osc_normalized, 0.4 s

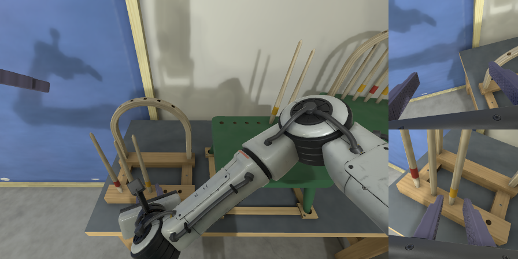R 425 132 112, 72 28 -64, 37 -93 0, 36. L 532 413 402, 76 -10 -65, -14 -99 0, 128. Base. Head 0 42. Camera 154 0 601, 74 0 -67, 0 -100 0

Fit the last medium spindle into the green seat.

[-0.002, 0.013, -0.037, 0.000, 0.000, 0.000, 0.43, 0.000, 0.000, 0.000, 0.000, 0.000, 0.000, -1.00, 0.000, 0.000, 0.000, 0.000, 0.000]
